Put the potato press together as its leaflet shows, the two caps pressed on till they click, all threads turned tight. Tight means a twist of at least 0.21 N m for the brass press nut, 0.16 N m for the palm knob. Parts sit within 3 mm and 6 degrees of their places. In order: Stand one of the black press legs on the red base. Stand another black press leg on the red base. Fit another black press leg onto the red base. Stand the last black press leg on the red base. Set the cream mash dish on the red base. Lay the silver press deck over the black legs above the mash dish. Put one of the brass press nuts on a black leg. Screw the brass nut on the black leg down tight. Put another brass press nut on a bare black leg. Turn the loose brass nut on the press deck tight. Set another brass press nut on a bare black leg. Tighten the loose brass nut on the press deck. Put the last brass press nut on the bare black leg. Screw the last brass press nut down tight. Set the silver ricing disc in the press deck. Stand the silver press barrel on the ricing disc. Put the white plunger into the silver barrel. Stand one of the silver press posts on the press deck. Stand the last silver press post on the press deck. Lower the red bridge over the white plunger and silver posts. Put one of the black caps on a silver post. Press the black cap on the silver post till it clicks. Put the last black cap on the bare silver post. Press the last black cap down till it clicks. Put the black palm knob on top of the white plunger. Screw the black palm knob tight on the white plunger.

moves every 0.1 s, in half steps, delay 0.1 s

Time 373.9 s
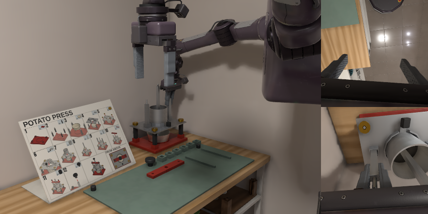C515 R509608662487598512432500427015e569517602 L496536439500600500557500418110e542462379

hold
R504500495
R504498495500500500519
hold
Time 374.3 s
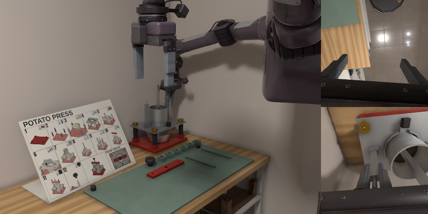C515 R509608662487598513432501427015e569517602 L496536439500600500557500418110e542463379

hold
hold
hold
hold
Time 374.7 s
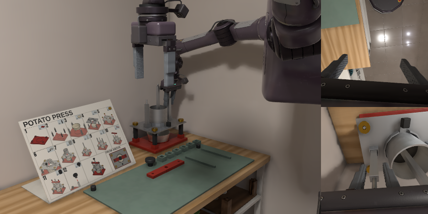C515 R509609662487598512432501427034e569517602 L496536439500600500557500418110e542463379

hold
hold
hold
hold
